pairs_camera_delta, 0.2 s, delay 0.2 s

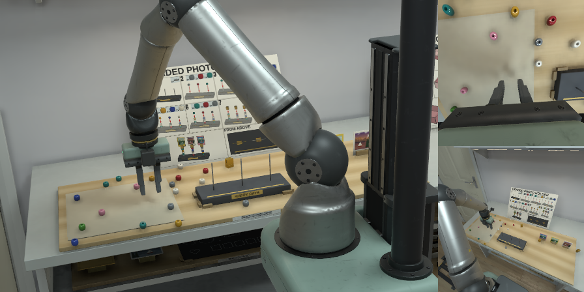R -171 105 1517, 7 93 36, 97 -15 20, 28. Base. Camera 682, -6 -93 -36

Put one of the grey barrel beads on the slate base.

position x=+44 y=+9 z=-33 | base forward=+0 left=+0 turn_left=+0.0
